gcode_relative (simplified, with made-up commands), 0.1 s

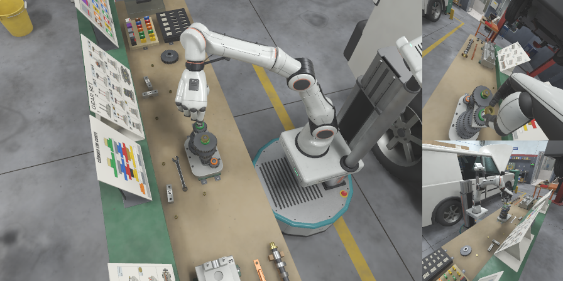R 622 -47 1075, 0 0 -100, 36 93 0, 9, tips 22 46 176, 22 89 178, 9 64 89, -14 60 80, -31 59 72. Base. Camera 790 641 2060, -15 -50 -85, -96 28 1

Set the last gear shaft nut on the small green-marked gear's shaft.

G91 G1 X0.3 Y-0.2 Z-4.2 A0.0 B0.0 C0.0 S0.0
